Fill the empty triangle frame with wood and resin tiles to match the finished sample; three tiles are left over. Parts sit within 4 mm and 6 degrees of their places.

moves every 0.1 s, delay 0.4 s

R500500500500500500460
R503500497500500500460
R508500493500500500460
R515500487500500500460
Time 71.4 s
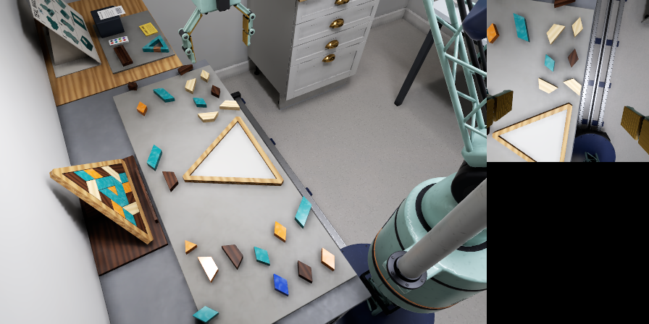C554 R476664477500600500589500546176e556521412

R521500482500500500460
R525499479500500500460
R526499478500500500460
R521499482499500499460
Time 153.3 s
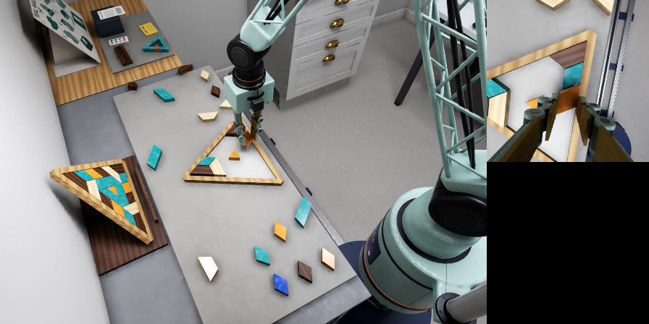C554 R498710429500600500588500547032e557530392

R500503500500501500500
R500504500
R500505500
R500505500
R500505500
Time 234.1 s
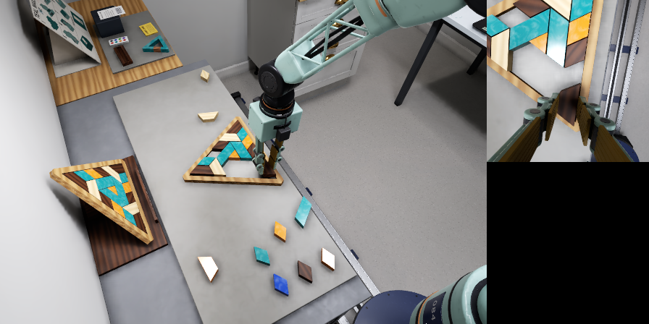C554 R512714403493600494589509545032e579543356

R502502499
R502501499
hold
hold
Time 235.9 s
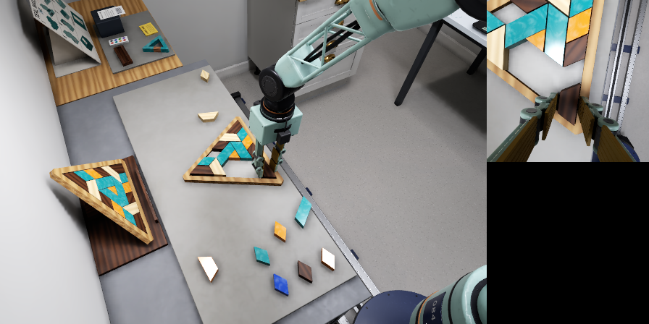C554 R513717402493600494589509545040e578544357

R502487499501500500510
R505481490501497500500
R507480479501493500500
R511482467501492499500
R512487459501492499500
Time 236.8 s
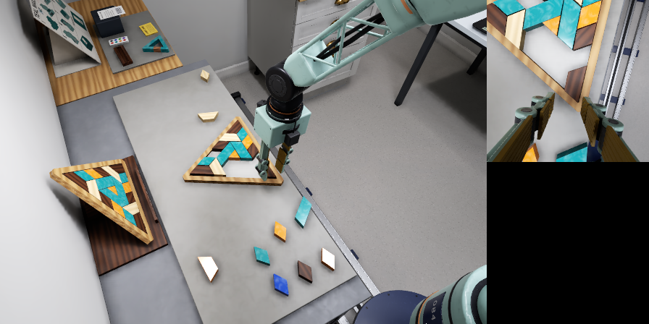C554 R517707392493600496584508553050e584536349

R513497453499492498500
R513498454499492498500
R513499453499492498500
R513501454499492498500
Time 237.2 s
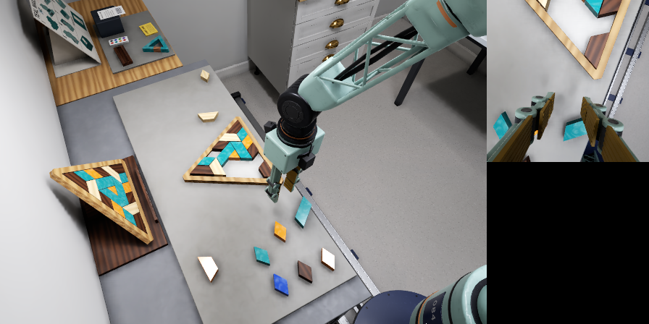C554 R524704369495600498577505564050e590527333

R513502454499492499500
R513503454499491499500
R513504453499491498500
R513506454499492498500
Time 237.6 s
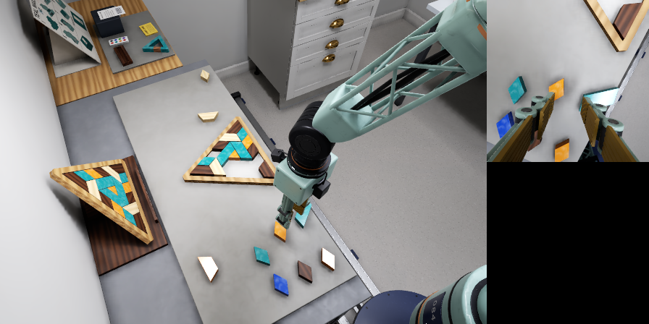C554 R530704350497600499569503573050e594523321

R511509461499492498500
R508511470498492499500
R504512482498494499500
R502510493498496499500
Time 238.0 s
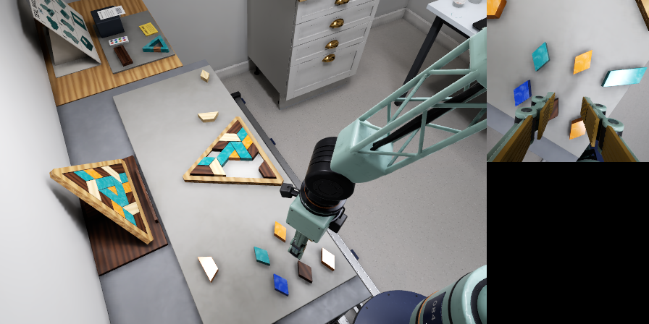C554 R535705332498600501560501580050e596521313

R500506498498498499500
R500502500
hold
hold
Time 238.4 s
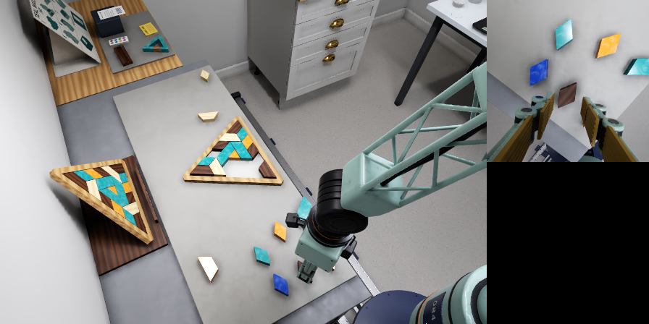C554 R538710321500600501551499586050e592521307

R500508500
R500515500
R499517500
R500513500
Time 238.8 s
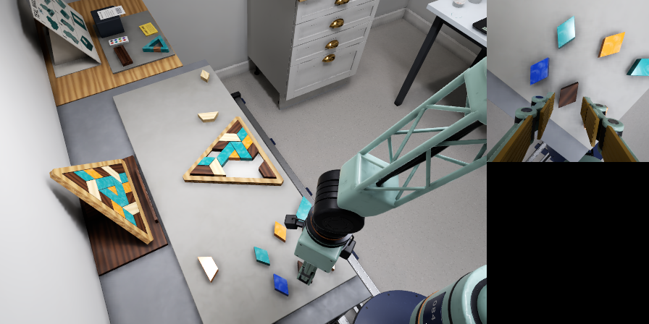C554 R538711321500600500551500586050e592522308

R500509500
R500505500
R500501500
hold
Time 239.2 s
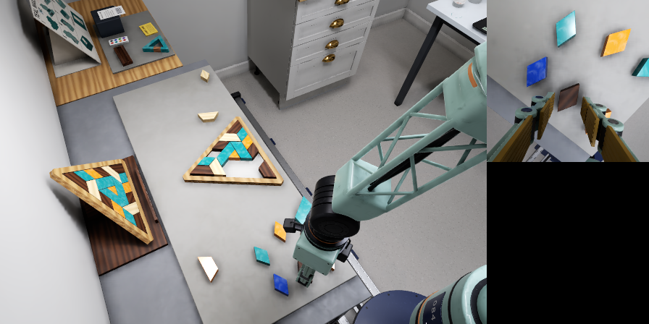C554 R538717321500600500551500586050e585525309

R500500500500500500473
hold
hold
hold
hold
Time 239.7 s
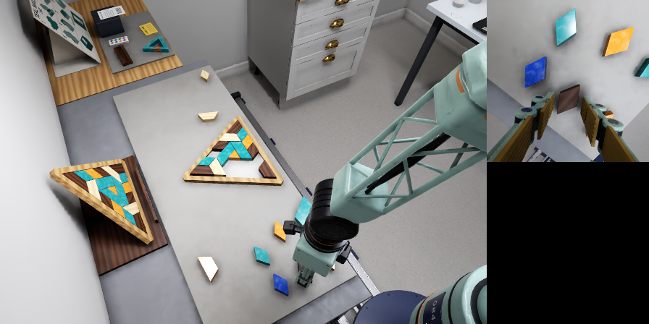C554 R538718321500600500551500586050e584526310

hold
hold
hold
R500494500
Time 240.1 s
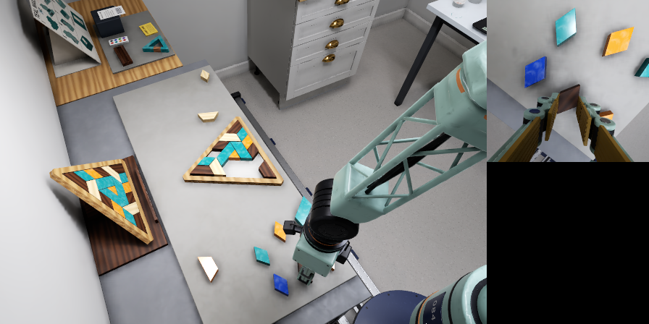C554 R538718321500600500551500586032e584526310

R499487501
R495481509500497500500
R488480519500495500500
R480482531500494499500
R474486541500493499500
R471491547501493500500
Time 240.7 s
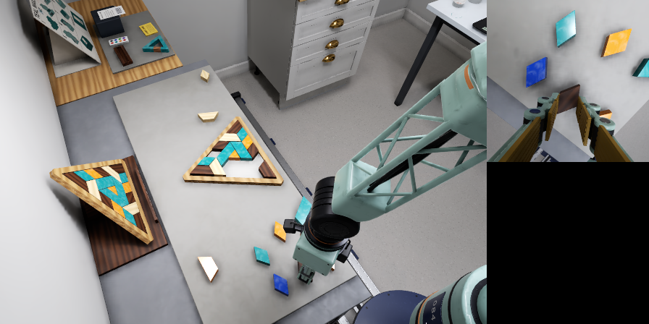C554 R538715321500600500551500586032e587524309

R470494548502494501500
R470496548502494501500
R470497548502493501500
R471498548502493501500
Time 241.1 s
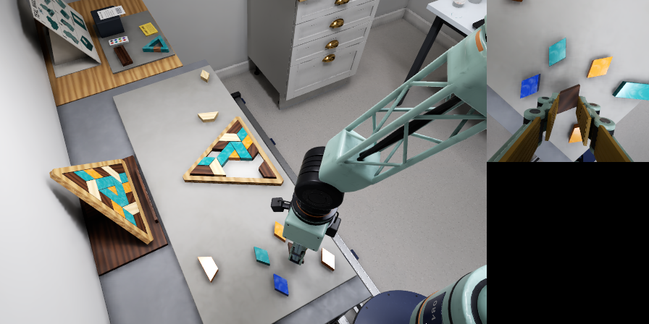C554 R530708333501600498542501591032e590524314

R470499548503493501500
R470500548502493501500
R470501548502493501500
R470503548502494501500
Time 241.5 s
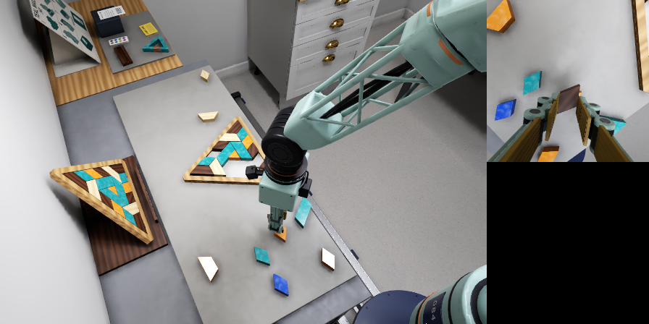C554 R516705356501600497532502595032e582530327

R470504547502494501500
R470505548502493501500
R471506546502493502500
R476509539502493502500
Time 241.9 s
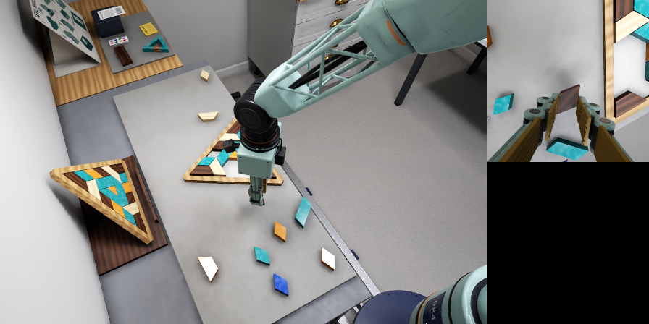C554 R503704376501600498522502598032e574538338

R482510529503493502500
R489511517503495502500
R496510507502497501500
R499506502501498501500
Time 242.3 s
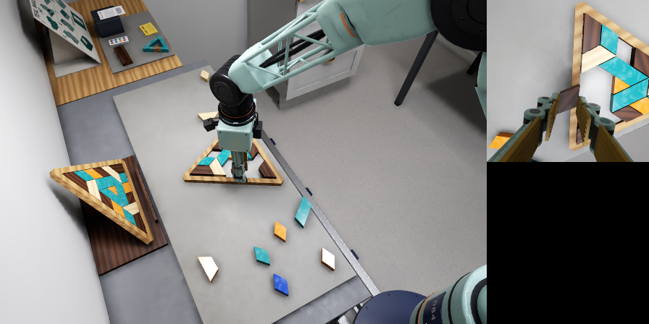C554 R490706395502600497512502599032e565548350

R500502500
hold
hold
R500501500
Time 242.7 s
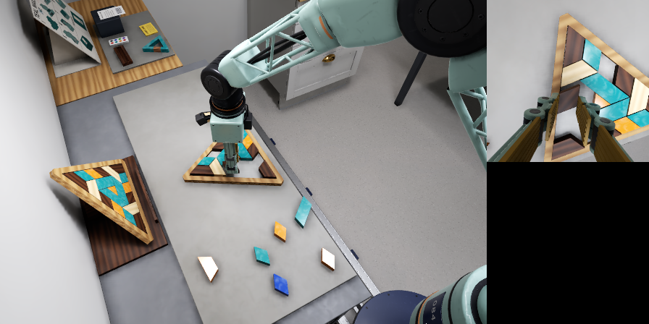C554 R486710402501600499505501600032e563552352

R500502500
R500504500
R500505500
R500506500
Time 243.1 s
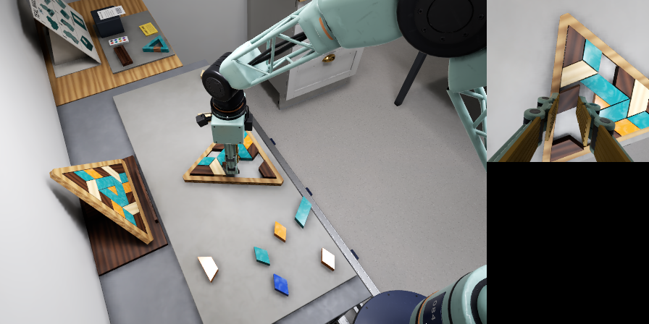C554 R486710402501600499504501600032e563552352

R500505500
R500505500
R500505499
R500505500
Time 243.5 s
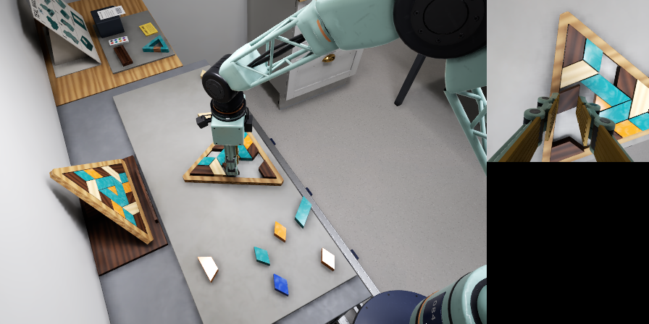C554 R486712402501600499504501600032e562552353

R500505500
R500505500
R499504499
R498502499
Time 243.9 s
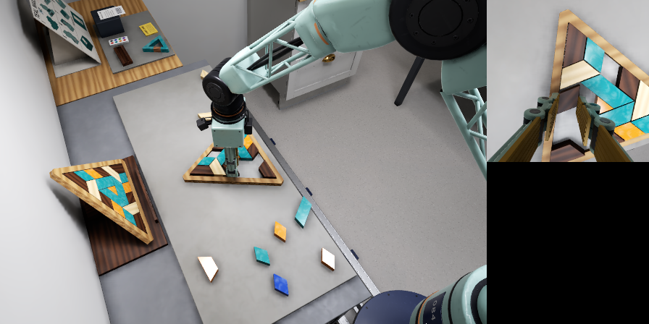C554 R486714402501600499505501600032e561553353

hold
R499500500500500500510
R500500500500500500507
hold
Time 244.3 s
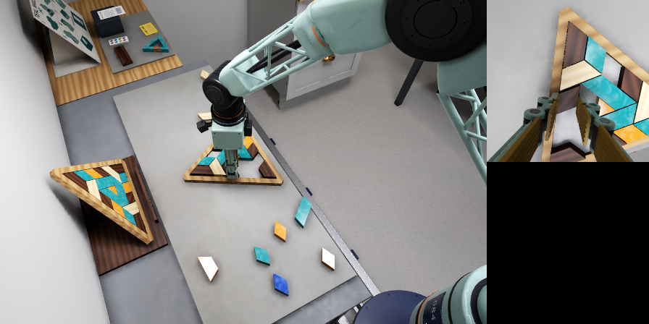C554 R486716401501600499505501600032e560554354

R500500500
hold
hold
hold
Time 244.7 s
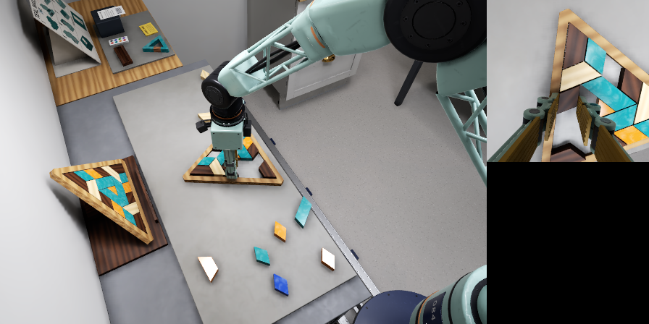C554 R486716401501600499505500600040e560554353

hold
R500494500
R500487498500500500511
R503480490500502500500
R506479479500504500500
R510481464500505500500
R513486453500505500500
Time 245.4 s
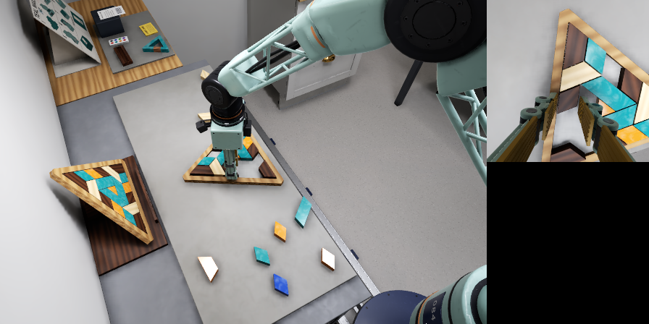C554 R485716402501600499505501600039e560554353

R515490448500505499500
R515492447499505499500
R514496447499505499500
R515498448499505499500
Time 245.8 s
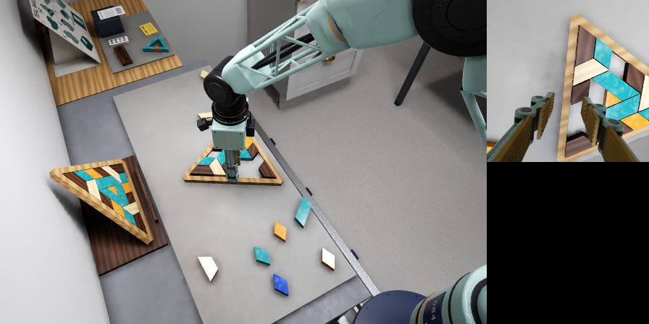C554 R489707390500600500510500599050e567544343

R515500447498505499500
R515502447498505499500
R515505447498505499500
R514507450498505499500
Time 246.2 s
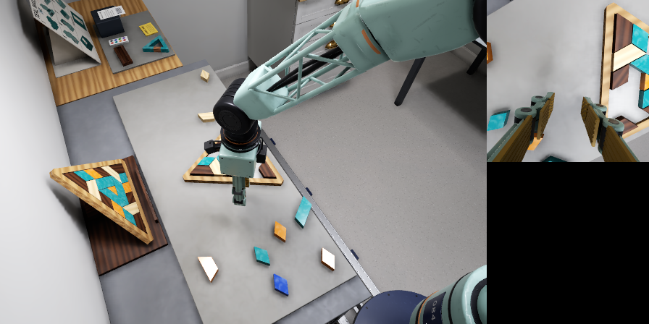C554 R495704370500600501517499599050e572537332

R512510459498505499500
R509512469498505499500
R505512482497504499500
R501510493497503500500
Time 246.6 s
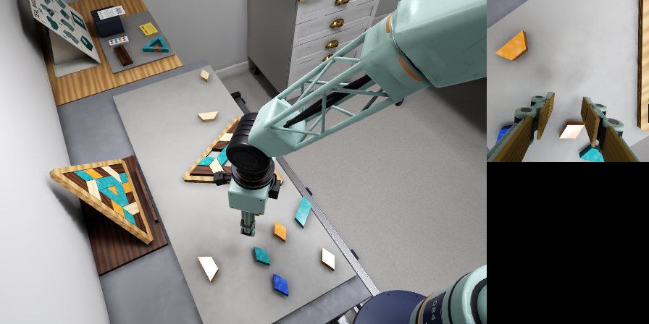C554 R502705345500600502526498597050e576531317

R500506500498502500500
hold
R500500500
hold
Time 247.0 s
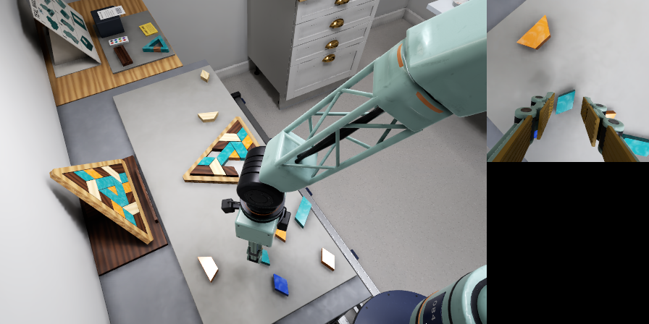C554 R505709334500600502531498595050e575531314

R500502500
R500508500
R500515499
R500516499
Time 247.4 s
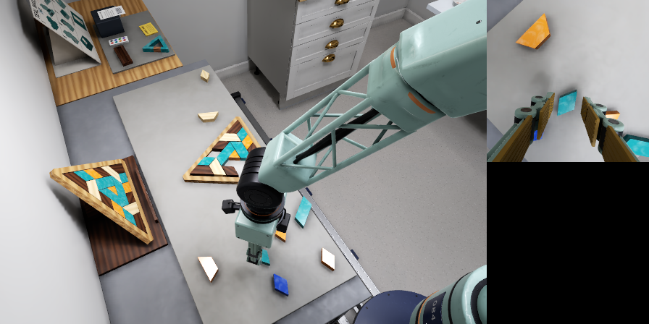C554 R505711333500600500533500594050e574532314

R500513500500499500500
R500508500
R500505500
R501502500
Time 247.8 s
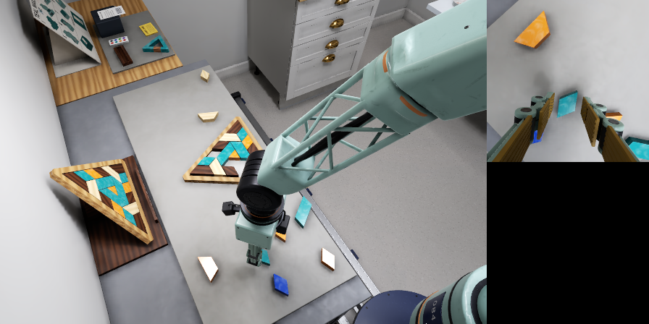C554 R505714333500600500533500594050e571533315

R500501500
hold
R500499500500500500472
hold
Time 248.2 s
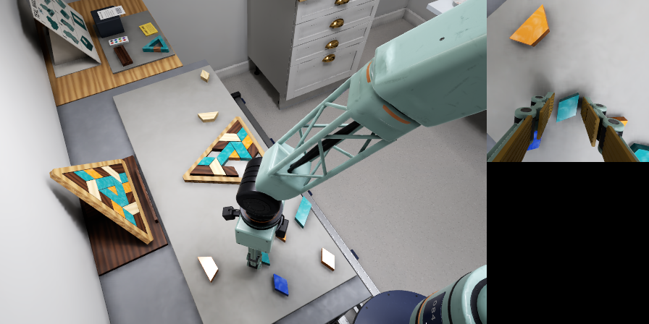C554 R506718333500600500532500595050e568536316

R500500500
hold
hold
hold
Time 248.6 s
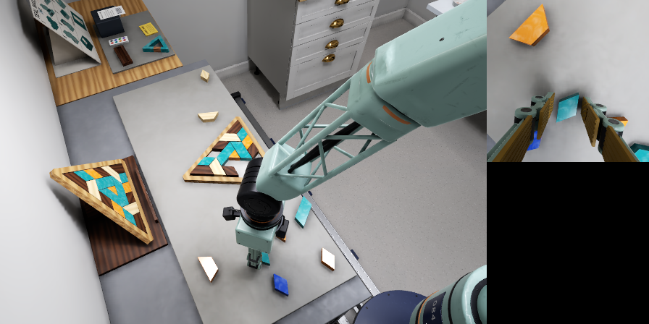C554 R506718333500600500532500595050e568536316

hold
hold
R500494500
R500487502
